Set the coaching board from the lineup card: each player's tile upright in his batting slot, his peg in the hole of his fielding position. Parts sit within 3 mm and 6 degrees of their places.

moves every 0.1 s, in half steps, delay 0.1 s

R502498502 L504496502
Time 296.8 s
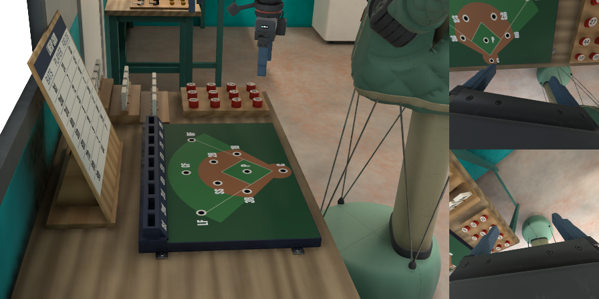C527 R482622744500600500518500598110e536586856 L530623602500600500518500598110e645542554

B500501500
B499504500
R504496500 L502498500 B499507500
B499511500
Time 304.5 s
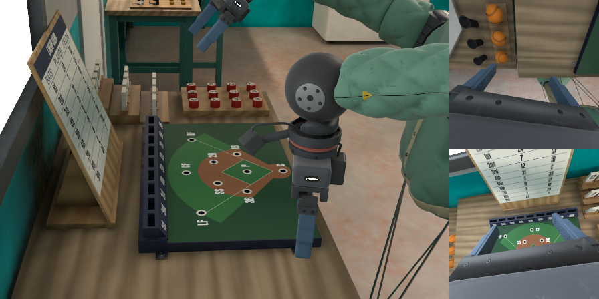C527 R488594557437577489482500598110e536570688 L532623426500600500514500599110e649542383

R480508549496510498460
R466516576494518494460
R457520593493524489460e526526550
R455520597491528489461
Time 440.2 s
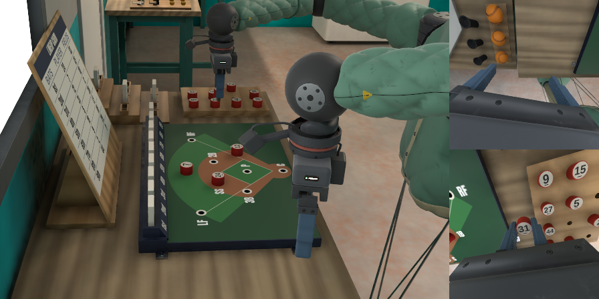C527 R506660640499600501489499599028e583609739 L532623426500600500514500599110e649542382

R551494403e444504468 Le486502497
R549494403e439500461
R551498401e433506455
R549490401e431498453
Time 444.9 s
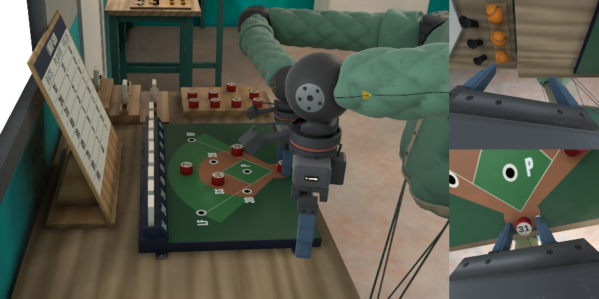C527 R543675564500600500490500600046e532619689 L532623426500600500514500599110e649541382

R502490500
R502480502
R502466504
R497458518
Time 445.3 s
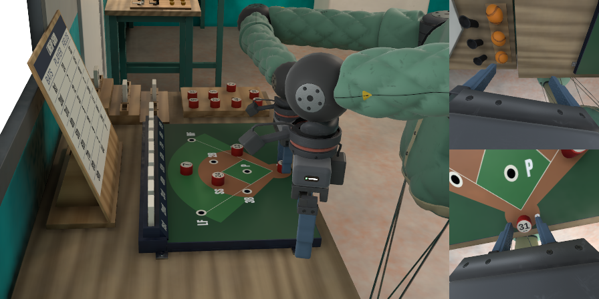C527 R542670564500600500490500600046e531617689 L532623426500600500514500599110e649541382

R489456535
R479462563
R470474584
R465488596e566488587
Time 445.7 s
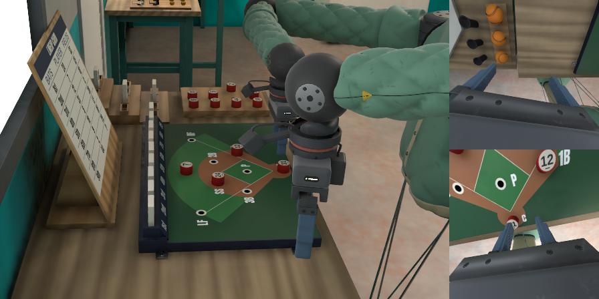C527 R538663577500600500490500600046e540612703 L532623426500600500514500599110e649541382

R465494598e570492583
R465496596e571496575
R463496598e575496576
R463498598
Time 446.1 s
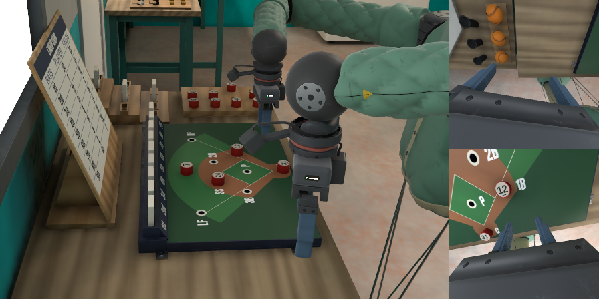C527 R529662598500600500490500599046e557610721 L532623426500600500514500599110e649541382

R463498600
R465496598
R465496596
R463496596e565492545
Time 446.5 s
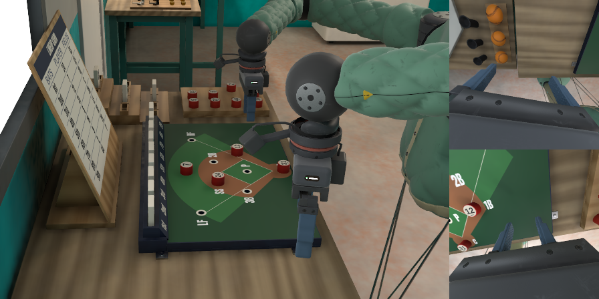C527 R521662620500600500490500600046e574611734 L532623426500600500514500599110e649542382

R465498596
R465496600
R463496598
R465498598
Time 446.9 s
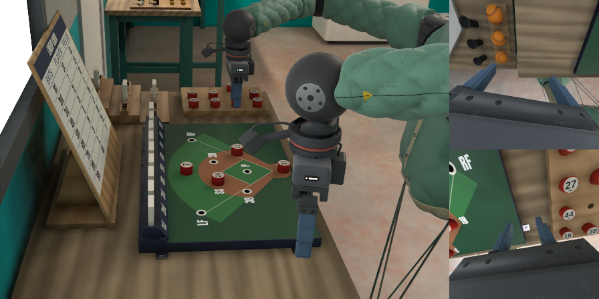C527 R512662641500600500490500600046e588610742 L532623426500600500514500599110e649543383

R465498596500498502500e547498521
R465498596e541496517
R465500594e531494512
R470504584502500500500
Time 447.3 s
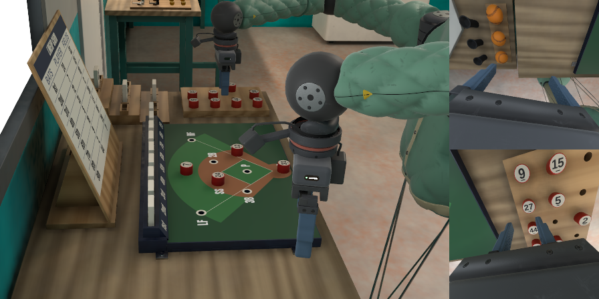C527 R504662662500600499489501599046e599609747 L532623426500600500514500599110e649542382

R473502572
R478504559
R485510543
R492510523
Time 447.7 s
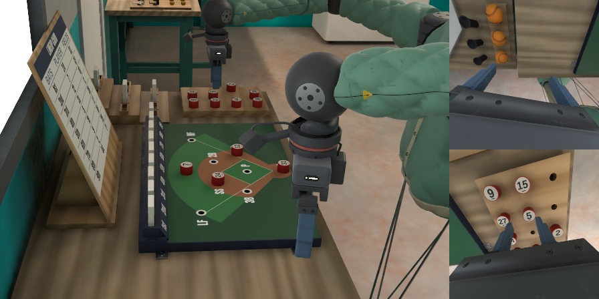C527 R499664675500600500489500599046e603609748 L532623426500600500514500599110e649542382

R497510510
R502506502
hold
hold
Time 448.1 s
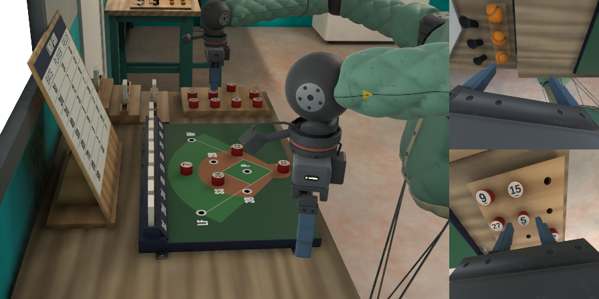C527 R499666677500600500489500599046e603610748 L532623426500600500514500599110e649542382

hold
hold
hold
R502498498
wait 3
R502512502
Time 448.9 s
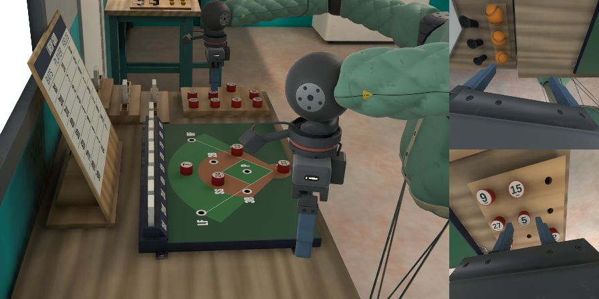C527 R499666676500600500489500599046e603610748 L532623426500600500514500599110e649542382

R502526502
R502532500
R502528500
R502520500
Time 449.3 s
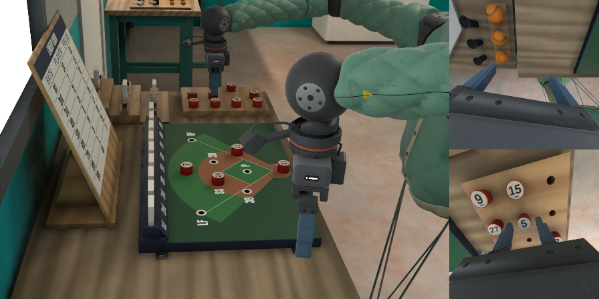C527 R499672676500600500489500599046e603612748 L532623426500600500514500599110e649542382

R502510500
R502504500
hold
R502498502500500500460
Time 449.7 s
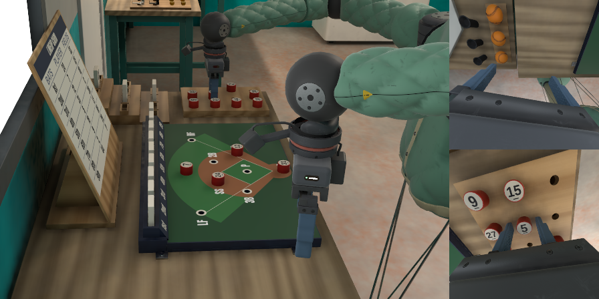C527 R499674677500600500489500599046e603613748 L532623426500600500514500599110e649542382

R502498502500500500460
R502498500500500500460
hold
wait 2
R502496500500500502463
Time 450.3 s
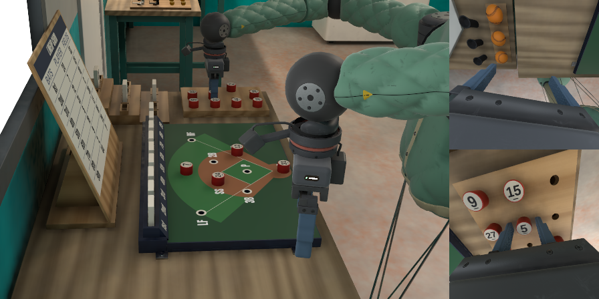C527 R499674676500600500489500599029e603613748 L532623426500600500514500599110e649542382

hold
hold
hold
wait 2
R502480502
